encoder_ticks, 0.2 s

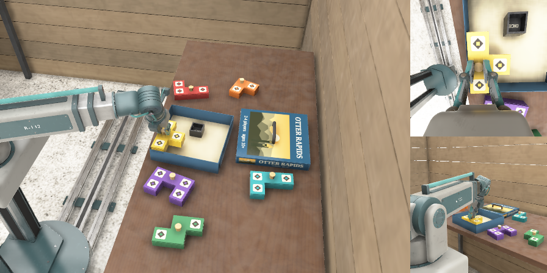R joints -18 93 21 38 22 -84 -67, 551 251 88, 3 40 -92, 99 -10 -1, 18. Torso joints 601. Camera 848 -715 1072, -11 69 -71, 99 16 1
1842,3104,21,38,2295,1095,1289,18,601

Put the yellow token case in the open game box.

1842,3079,21,38,2295,1119,1280,0,601
